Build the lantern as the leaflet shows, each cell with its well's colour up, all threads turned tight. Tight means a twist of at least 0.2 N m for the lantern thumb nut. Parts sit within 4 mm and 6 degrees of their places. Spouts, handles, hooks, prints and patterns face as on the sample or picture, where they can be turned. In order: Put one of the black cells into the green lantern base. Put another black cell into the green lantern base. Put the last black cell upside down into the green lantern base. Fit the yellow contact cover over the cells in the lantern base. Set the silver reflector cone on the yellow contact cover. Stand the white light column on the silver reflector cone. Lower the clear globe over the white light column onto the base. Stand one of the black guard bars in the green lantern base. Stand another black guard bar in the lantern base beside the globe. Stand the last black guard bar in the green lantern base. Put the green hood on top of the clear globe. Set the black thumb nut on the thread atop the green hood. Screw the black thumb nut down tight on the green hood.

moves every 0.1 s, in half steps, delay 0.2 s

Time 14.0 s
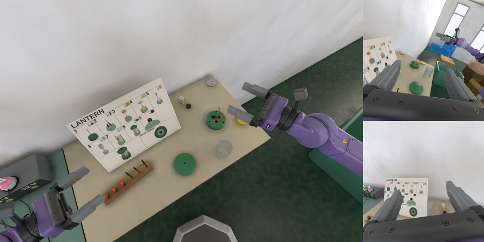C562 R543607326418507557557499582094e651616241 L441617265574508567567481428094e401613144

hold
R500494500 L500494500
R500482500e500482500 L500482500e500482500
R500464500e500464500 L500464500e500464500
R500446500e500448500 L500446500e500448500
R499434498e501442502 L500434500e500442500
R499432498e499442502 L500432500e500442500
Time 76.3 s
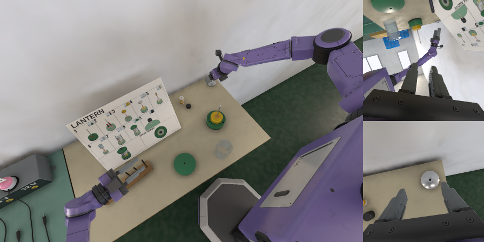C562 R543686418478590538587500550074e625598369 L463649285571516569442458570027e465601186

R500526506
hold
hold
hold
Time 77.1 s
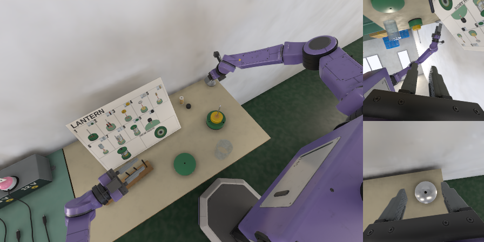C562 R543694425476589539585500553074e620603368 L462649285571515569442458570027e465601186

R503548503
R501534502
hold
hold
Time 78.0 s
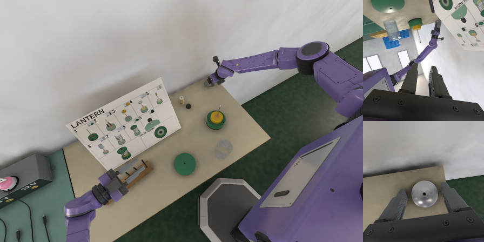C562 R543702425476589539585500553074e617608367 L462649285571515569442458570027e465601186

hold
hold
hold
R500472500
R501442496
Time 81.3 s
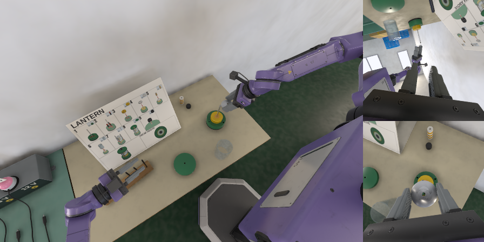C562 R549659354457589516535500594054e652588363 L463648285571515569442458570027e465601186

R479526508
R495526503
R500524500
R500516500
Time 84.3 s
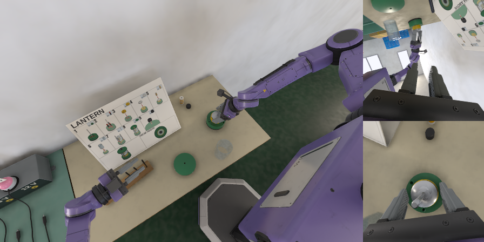C562 R543687356457589516535500594068e637597368 L462649285571515569442458570027e465601186

R543394484500502500500
R528382490499504498500
R499382504499508496500
R454394523498512494500e467460507
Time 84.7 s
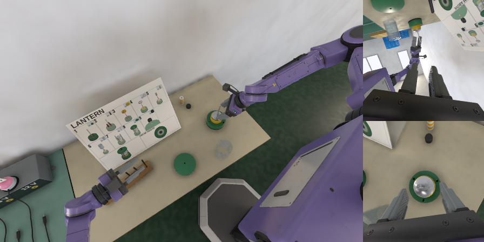C562 R548674354457589516536500593068e644593366 L462649285571515568442458570027e465601186

R417414539496514493476
R392442552496516493500
R380470561497518495500
R379498567497518495500
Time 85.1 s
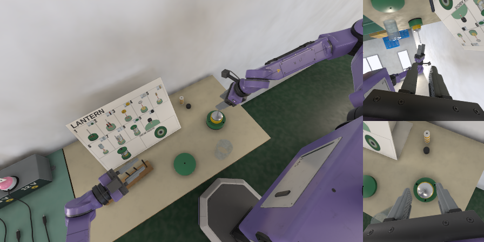C562 R541658358461590518542500591043e643587366 L463648285571515569442458570027e465601186

R385524572497516497500
R392548575497514497500
R398566575499514496500
R402578574499512496500
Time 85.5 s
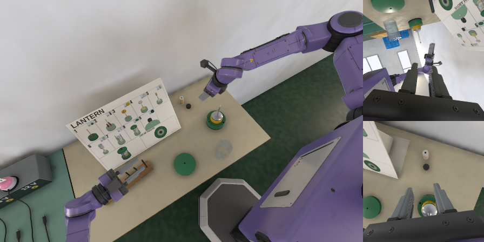C562 R523658368466592519550501587044e624584369 L462649285571515569442458570027e465600186

R406584573499512498500
R411590569499510498500
R422594564499510498500
R446592546
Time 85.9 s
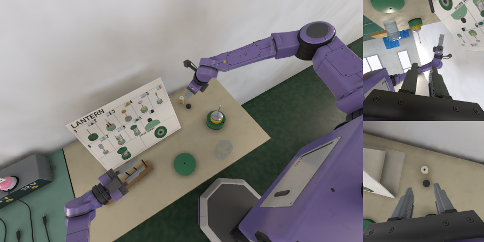C562 R507670380469593520556501583044e606590367 L462649285571516569442458570027e465600186

R470580527
R489556513
hold
hold
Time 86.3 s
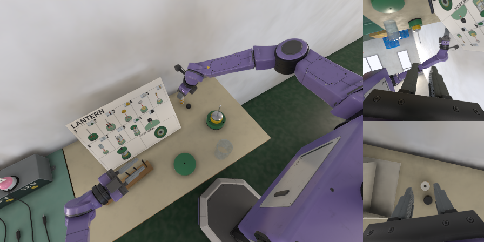C562 R499683387471594520558501581044e592600362 L462649285571515569442458570027e465600186

hold
hold
hold
R500514500
R500528500
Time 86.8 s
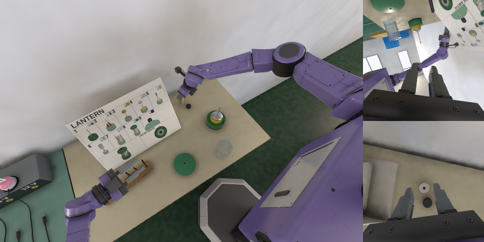C562 R499686387471593521558500581044e591603361 L462649285571515569442458570027e465600186

R500542500
R500548500
R500548500
R500542500
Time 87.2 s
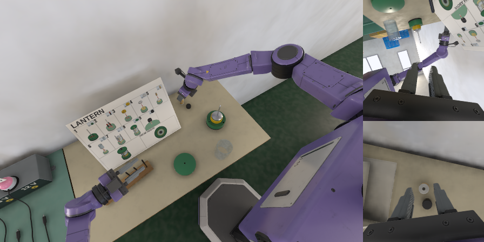C562 R499689388471593521559500581044e590605360 L463649285571515569442458570027e465600186

R502530501500502500500
R500516500
hold
R500502500500500500472
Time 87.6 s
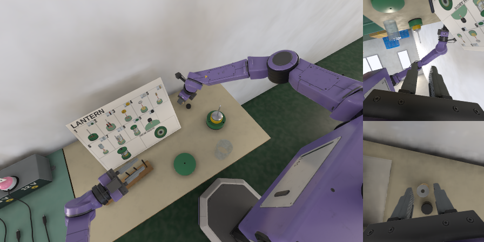C562 R498696388471593521559500581044e588609358 L462649285571515569442458570027e465600186

hold
hold
hold
hold
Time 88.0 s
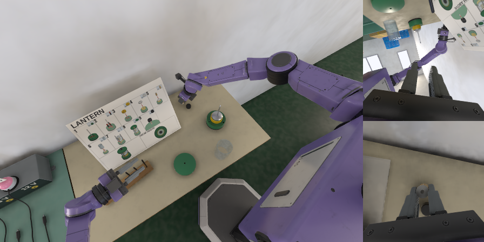C562 R498697388471593521559500581023e588609358 L462649285571515569442458570027e465600186

hold
R500476500
R503448497
R515416488
R530400473
R554400454
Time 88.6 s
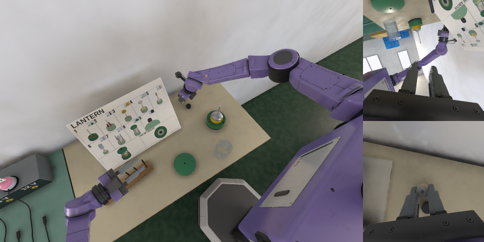C562 R499692387471593521559500581023e589608359 L462649285571515569442458570027e465600186

R570406438e585432539
R584416428
R591420424
R594424425
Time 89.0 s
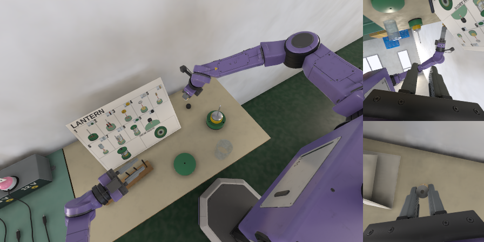C562 R506677381470593521559500581023e599596365 L462649285571515568442458570027e465601187

R596424427
R599428430499502498500
R602428433
R605428437
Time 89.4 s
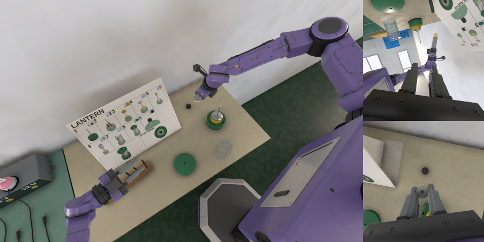C562 R520665369470593521559500581023e614588368 L462649285571515568442458570027e465601186

R608430438
R610436438
R604450441
R579482454
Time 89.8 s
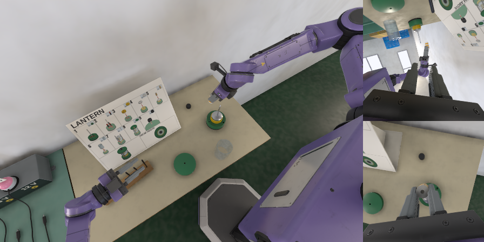C562 R536654359470593522560500580023e629581368 L462649285571515568442458570027e465601186

R549514473
R522528488
hold
hold
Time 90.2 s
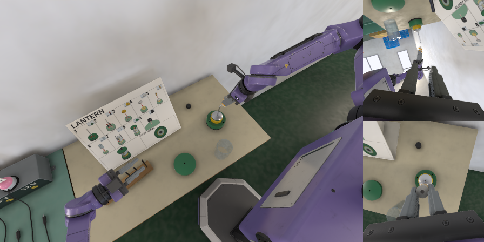C562 R548651352471593522560500580023e642580366 L463648285571515568442458570027e465601186

hold
hold
hold
R485506512
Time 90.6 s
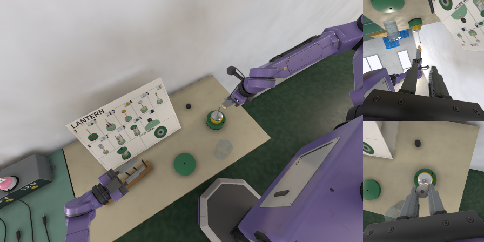C562 R549653352471593521560500580023e642581366 L462649285571515569442458570027e465601186

R471514522
R471524522
R481530515
R493530506
